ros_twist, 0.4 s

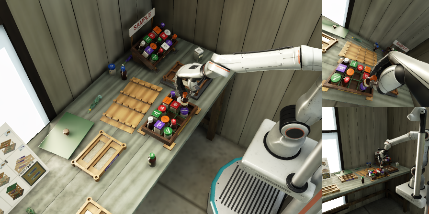R 531 108 206, 2 2 -100, 97 -23 2, 12, tips 21 48 176, 34 83 178, 8 82 177, -14 61 80, -31 60 72. Base. Camera 104 950 1288, 35 -52 -78, -84 -55 -1

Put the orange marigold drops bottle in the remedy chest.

twist: {linear: {x: 0.003, y: -0.123, z: -0.090}, angular: {x: 0.00, y: -0.01, z: -0.08}}
gripper: {position: 0.000}
thumb: {thumb_x: 0.000, thumb_y: 0.000, thumb_z: 0.000}
index: {index_x: 0.000, index_y: 0.000, index_z: 0.000}
middle: {middle_x: 0.000, middle_y: 0.000, middle_z: 0.000}
ring: {ring_x: 0.000, ring_y: 0.000, ring_z: 0.000}
little: {little_x: 0.000, little_y: 0.000, little_z: 0.000}
cmd_vel: {linear: {x: 0.000, y: 0.000}, angular: {z: 0.000}}
